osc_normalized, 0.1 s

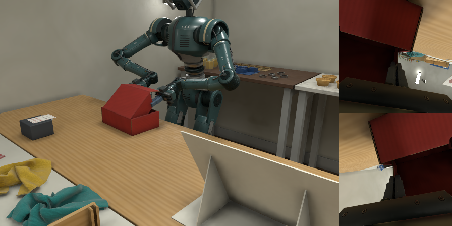R 447 -86 129, 95 -3 -32, 5 100 5, 2. L 449 150 128, 95 4 -32, -5 100 -4, 2. Base. Camera 1403 1293 586, -65 -69 -32, -73 69 -1

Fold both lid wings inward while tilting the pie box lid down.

[-0.003, 0.000, -0.001, -0.002, -0.007, 0.003, 0.94, 0.000, 0.000, 0.000, -0.005, 0.001, 0.000, 0.94, 0.000, 0.000, 0.000]
